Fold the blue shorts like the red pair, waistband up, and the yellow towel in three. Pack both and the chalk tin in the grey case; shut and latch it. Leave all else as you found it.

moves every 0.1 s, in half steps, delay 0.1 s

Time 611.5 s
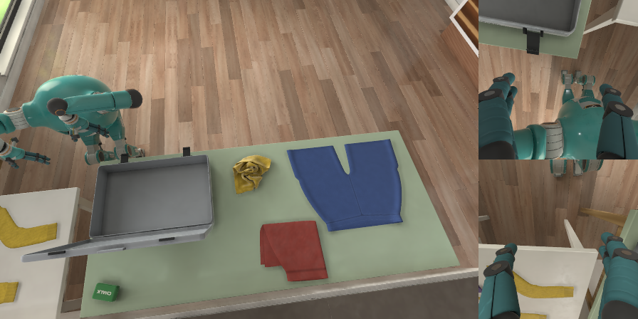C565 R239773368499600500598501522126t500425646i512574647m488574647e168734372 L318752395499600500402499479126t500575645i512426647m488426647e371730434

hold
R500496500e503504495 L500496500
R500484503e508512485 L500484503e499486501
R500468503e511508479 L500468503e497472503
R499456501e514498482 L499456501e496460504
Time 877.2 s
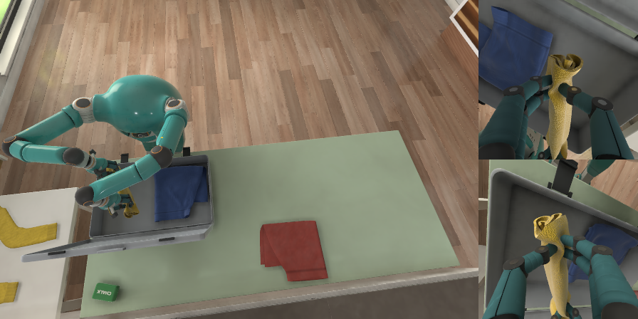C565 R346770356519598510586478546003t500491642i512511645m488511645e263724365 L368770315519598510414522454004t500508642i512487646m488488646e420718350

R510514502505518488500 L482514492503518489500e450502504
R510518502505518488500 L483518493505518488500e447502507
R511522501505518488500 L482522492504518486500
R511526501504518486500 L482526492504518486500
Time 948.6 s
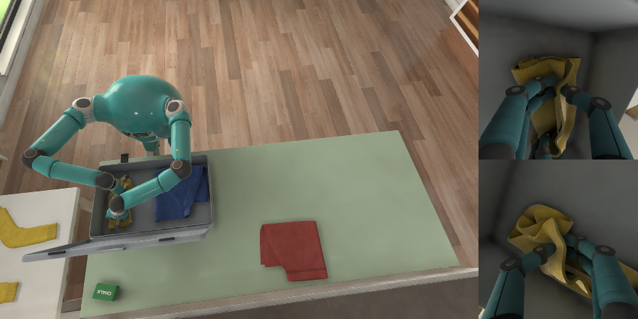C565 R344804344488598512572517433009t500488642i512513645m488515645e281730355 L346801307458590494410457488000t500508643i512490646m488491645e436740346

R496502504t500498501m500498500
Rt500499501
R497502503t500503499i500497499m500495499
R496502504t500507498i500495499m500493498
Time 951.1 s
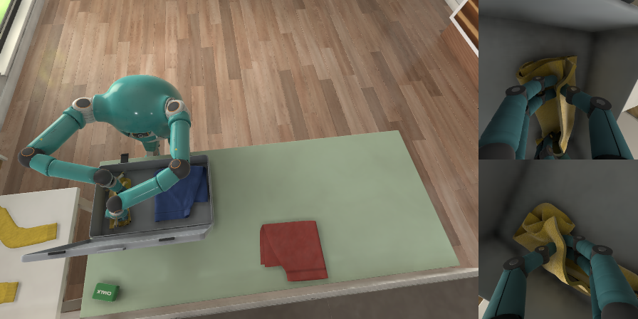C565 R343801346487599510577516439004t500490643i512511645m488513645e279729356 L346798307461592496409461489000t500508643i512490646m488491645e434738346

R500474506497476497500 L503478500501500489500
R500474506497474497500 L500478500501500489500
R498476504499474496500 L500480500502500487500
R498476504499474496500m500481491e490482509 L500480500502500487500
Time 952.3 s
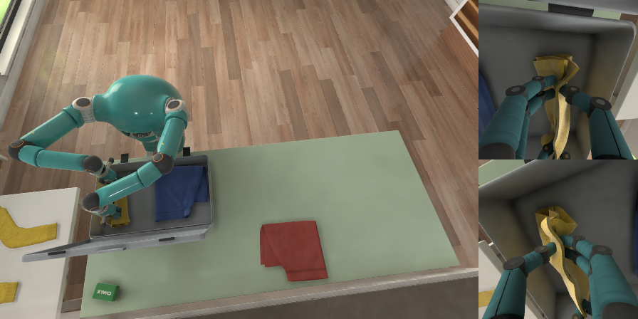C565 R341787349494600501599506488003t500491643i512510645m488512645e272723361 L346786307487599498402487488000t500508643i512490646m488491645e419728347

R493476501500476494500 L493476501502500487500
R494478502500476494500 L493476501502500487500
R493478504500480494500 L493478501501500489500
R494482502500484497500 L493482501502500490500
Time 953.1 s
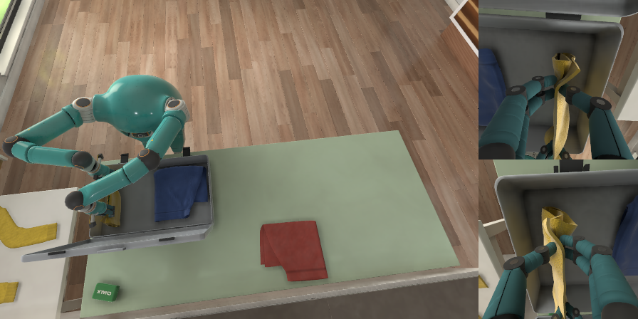C565 R339779350500600500599500513003t500491643i512510645m488511645e266722364 L344779307500600501401500488000t500507643i512490646m488491645e405724350

hold
hold
hold
hold
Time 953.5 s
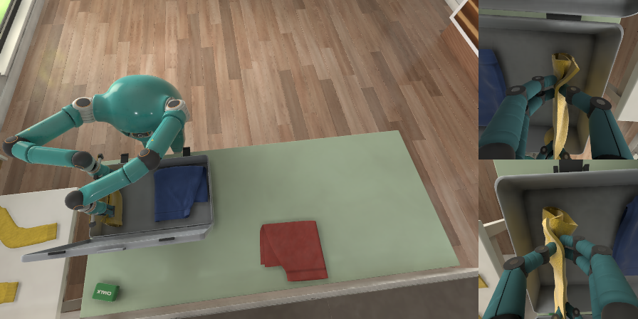C565 R339779350500600500599500513003t500491643i512510645m488511645e266722364 L344778307500600500401500489000t500507643i512490646m488491645e405724350

hold
hold
hold
hold
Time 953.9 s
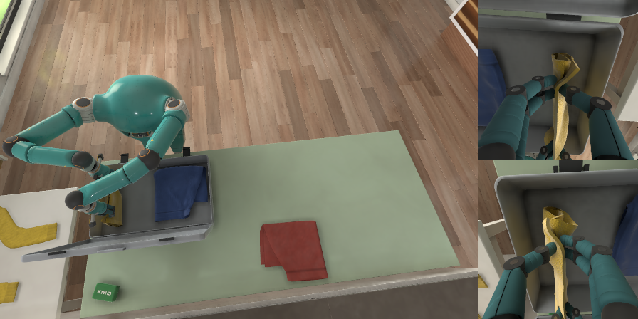C565 R339779350500600500599500513003t500491643i512510645m488511645e266722364 L344778307500600500401500489000t500507643i512490646m488491645e405724350

hold
hold
hold
hold
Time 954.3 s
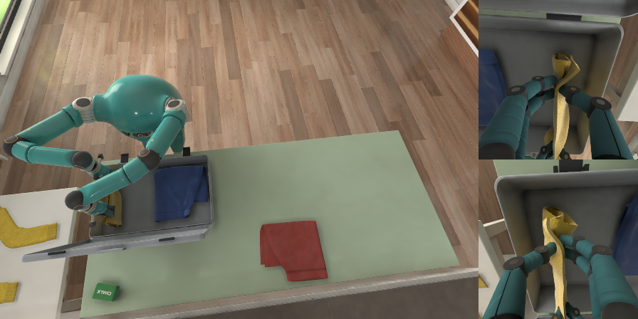C565 R339779350500600500599500513003t500491643i512510645m488511645e266722364 L344778307500600500401500488000t500507643i512490646m488491645e405724350

hold
hold
hold
hold
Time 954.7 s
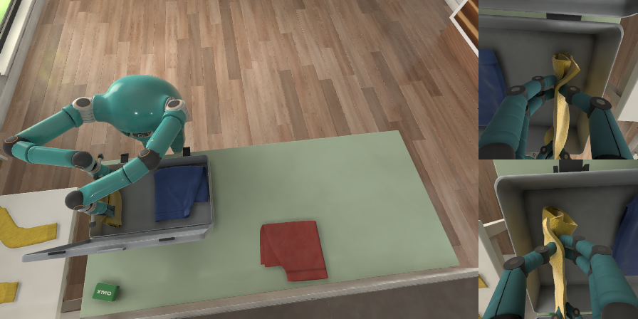C565 R339779350500600500599500513003t500491643i512510645m488511645e266722364 L344778307500600500401500488000t500507643i512490646m488491645e405724350

R501504501499500501500 L500506500500498503500
R501510501498500504500 L503512500
R505516503498500507500 L506518500500500506500
R508518503500500508500 L506522500500500508500
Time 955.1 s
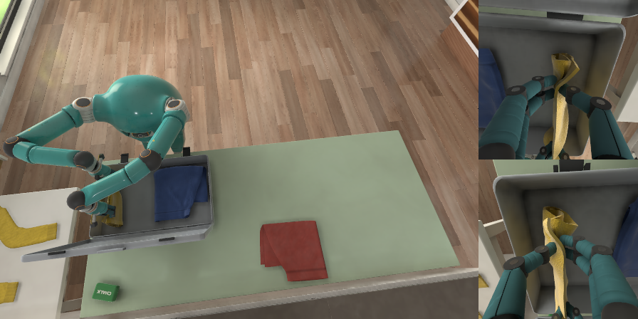C565 R339781350498600500599502512003t500491643i512510645m488511645e267722364 L345780307499600500401499488000t500507643i512490646m488491645e407725350

R513520502498500510500e528496486 L511522501498498510500
R515520502497500511500e535492485 L515522502498500513500
R520520504498500513500m500482492 L520522504498500513500
R522518504499500511500 L522518504499500511500
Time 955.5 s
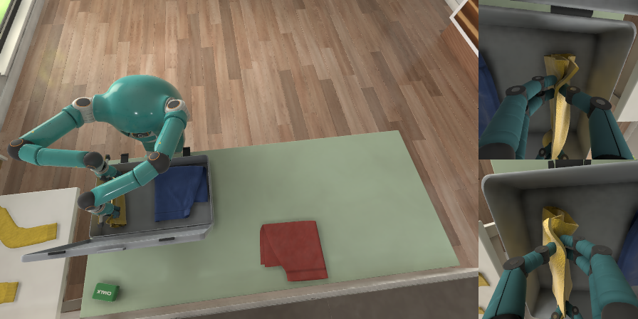C565 R342785351490600498599510512003t500491643i512510645m488511645e273722361 L347785308490600499401490487000t500508643i512490646m488491645e415727348

R524514503500500508500 L524516503498500510500
R525514501500500508500 L527514503498500510500
R527514503498500510500 L525512504501500510500
R525514504498500510500 L527514503501500510500e541504501
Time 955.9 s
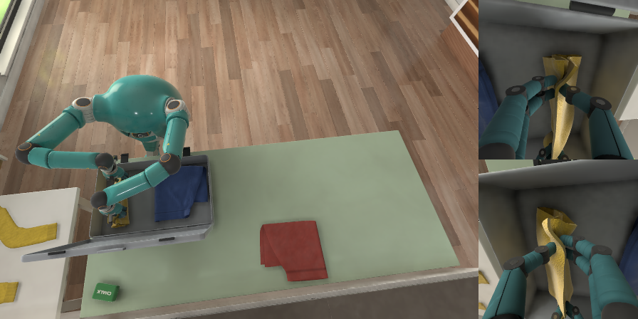C565 R347789351483599498598517512003t500490643i512510645m488511645e282722357 L352788308483598497402482487000t500508643i512490646m488491645e426728347

R524514503498500510500 L525514501498500510500
R524514503498498510500 L525514504498500510500
R527514503498500510500 L525516504500500508500
R527514503500500508500 L524514503500500508500
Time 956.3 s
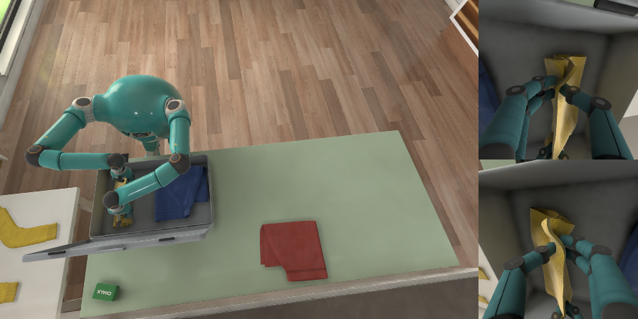C565 R352792352476597496596525512003t500490643i512510645m488511645e292723354 L358791309475597497404475487000t500508643i512490646m488491645e436730348

R525514504500500508500i500483492 L525514501498500510500
R525514504498500510500t500522488 L527514503498500510500
R527512503498500510500 L527514503501500510500
R525512501500500508500m500482492 L525514504501500510500
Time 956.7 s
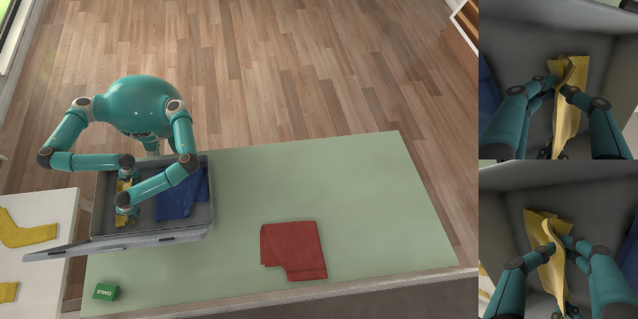C565 R358795353469595495594532511003t500490643i512509645m488511645e302724352 L363794310469595496406468488000t500508643i512490646m488491645e445732349

R524512503500500508500 L525512504498502510500
R525512504498500510500i500483492 L527510503498500510500
R528510504498500510500 L528510504500500508500
R528510504500500508500e547502504 L527512506500500508500
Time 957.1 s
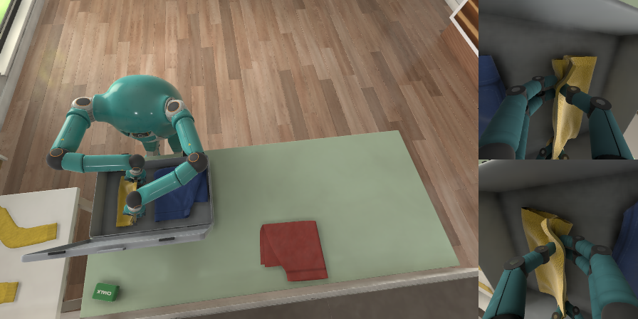C565 R363797353462592495592538511003t500490643i512509645m488511645e312726352 L369797310462592495408462488000t500508643i512490646m488491645e454735352

R524512503499500511500 L525514504499500511500
R521516503499498511500 L524516503499500511500
R517520501498498510500 L515520502498500510500
R510520499498500510500 L508520500498500510500
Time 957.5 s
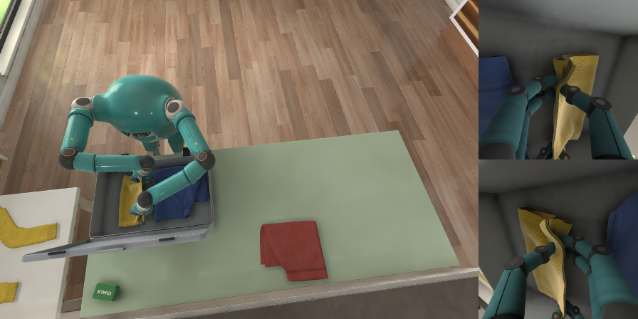C565 R369800354455589494588545511003t500490644i512509645m488510645e322727353 L374800311455589494412455488000t500508643i512490645m488492645e462738355

R503518500500500508500t500523487 L504518502500502508500
R501514501 L503514500500500506500
R501508501
R500502500499500501500 L500504500
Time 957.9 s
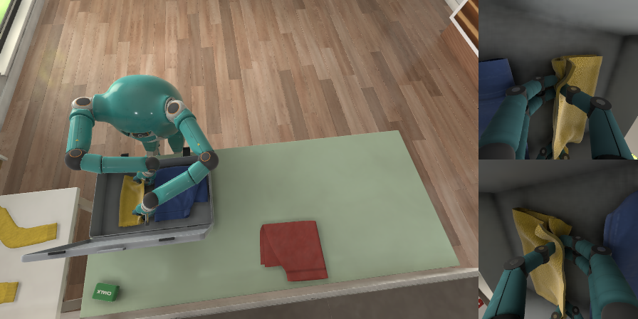C565 R369803354451587494586550511003t500490644i512509645m488510645e327730353 L375803311450587493414450489000t500508643i512491645m488492645e465741357

hold
R500500500500500500500
hold
Li500519491m500517492
R500500500501500499500t500517491i500488495m500487495 L500498500t500484492i500514494m500512495
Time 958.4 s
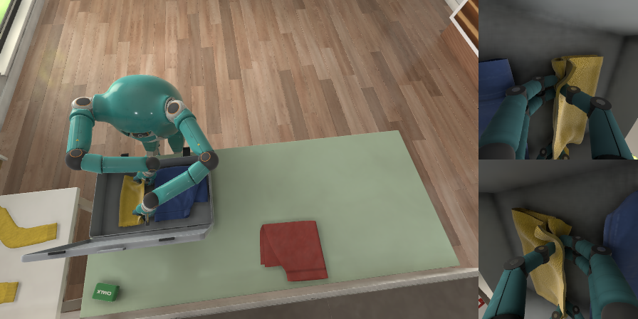C565 R369804354451587493586550510003t500490644i512509644m488510645e328730354 L375804311450587493414450489000t500508643i512491645m488492645e465742357

Rt500504498i500499499m500498499 L500498500500502497500t500498498i500503498m500501499
R501498499501500499500t500494502i500506502m500505502 Lt500507502i500495501m500494502
R501498499502500496500t500491502i500509502m500508502 L500498500500500497500t500509502i500493501m500492501
Rt500491502i500509502m500508502 L501498499500500497500t500512502i500491501m500490501
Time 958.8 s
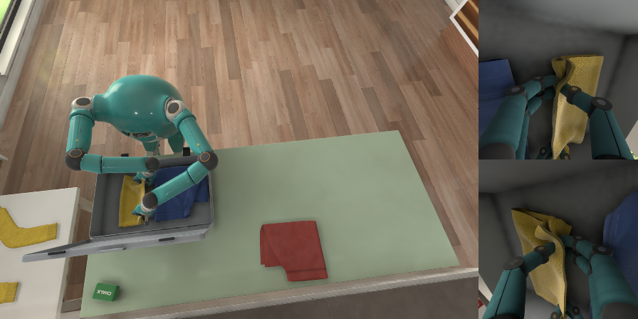C565 R369803354451587494586549511007t500488644i512511645m488512645e327730353 L375803311452587494413451489004t500510644i512489646m488490646e465741356

R500498500502500496500t500493501 L500498500502502496500t500508502m500494501
R501498501502500496500t500496500i500504500m500504500 L500498500502500496500t500505500i500495500m500495500
R501496501500502494500t500497500i500503500 L500496500500500494500t500503500i500496500m500496500
R500496500500502494500t500497500i500503500m500503500 L500496500500500494500t500503500i500497500
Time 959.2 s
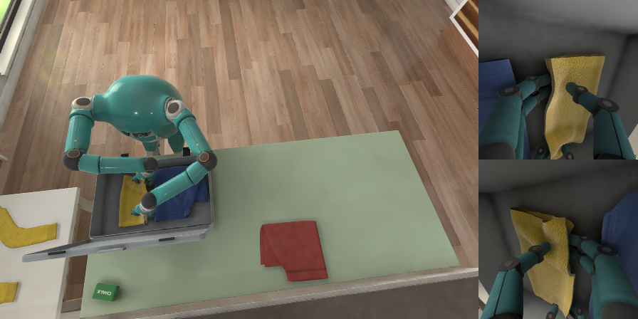C565 R370803354454589495588546511024t500479646i512519647m488520647e325730353 L375803311454589495412454489023t500521646i512481647m488481647e463741356

R500496500502500493500t500497500i500503500m500503500 L500496500502500493500t500503500i500496500m500496500
R501498499500498492500t500497500i500504500m500504500 L503498500500500492500t500504500i500496500m500496500
R501498499499500493500t500497500 L503496500500500492500
R501496501500500494500t500496500i500504500m500504500 L501496501502500493500t500504500i500496500m500496500
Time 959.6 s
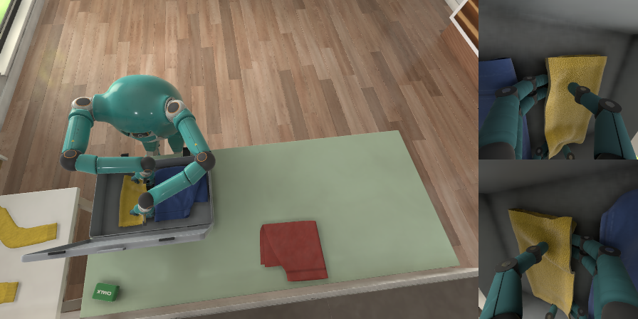C565 R370802354459591496590541511030t500476646i512523647m488523647e322730352 L375802311459591495410458489030t500524646i512477647m488477647e462739355

R501496501502500493500 L500496500502500493500t500504500i500496500m500496500
R503492500502500490500t500497500i500503500m500504500 L503492500500500492500
R503488500502500487500t500497500i500503500 L504488499501500489500t500503500i500497500m500497500
R506486500501500486500i500503500m500503500e485500498 L506486500501500486500e482476495
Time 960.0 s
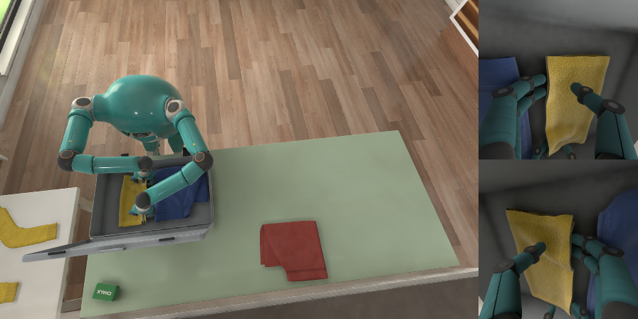C565 R371801354464593496593536511038t500472646i512527647m488527647e319729352 L376801311464593496407464489039t500529646i512472647m488473647e459737354

R504486499501500486500t500497500i500503500m500503500e476488500 L503486500501500486500t500503500i500497500m500497500
R503488500502500487500i500503500 L503486500501500486500
R503486500504500486500t500498500m500502500 L504486502502500485500i500498500m500498500
R503476500502500485500 L503476500502500485500
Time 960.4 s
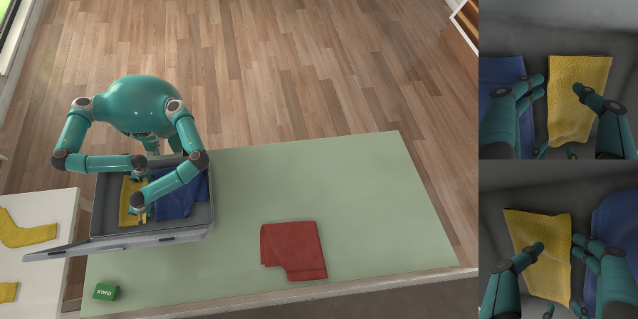C565 R372799354474597497596526512044t500469646i512530647m488530647e314727352 L377798311474596497404474489045t500531646i512470647m488470647e455733353

R500466500501500483500t500499500i500501500m500502500 L500466500502500485500t500501500i500499500m500499500
R500462500502500482500 L500462500502500482500i500499500m500499500
R500464500502500482500 L497462500502498482500
R497464500502500485500 L494462502502498485500
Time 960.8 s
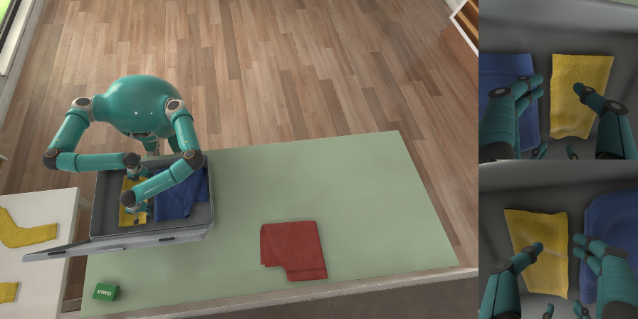C565 R372792354487599499598513512047t500468646i512531647m488532647e306726352 L378792312486599498402486488047t500532646i512469647m488469647e449728352

R494466500502500487500 L494464505502500487500
R494466500502500487500 L494466505502500487500
R494468500502500490500 L494468505501500489500
R496480498500500494500 L497480503
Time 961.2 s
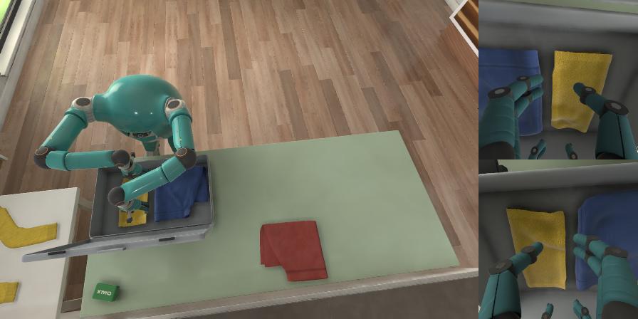C565 R372784354497600500599502512047t500468646i512531647m488532647e299724353 L377784312497600500401497488047t500533646i512468647m488468647e443723351

hold
L500500500
hold
hold
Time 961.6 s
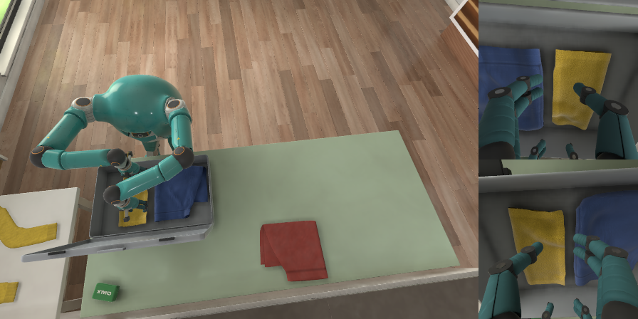C565 R371782354500600500599500512047t500468646i512531647m488532647e297723353 L377782313499600500401499488047t500533646i512468647m488468647e441722351

hold
R496510504 L501494501
R490522509m500499500e490502501 L502488506501500499500
R482534513 L505480512
R479542516 L509474516
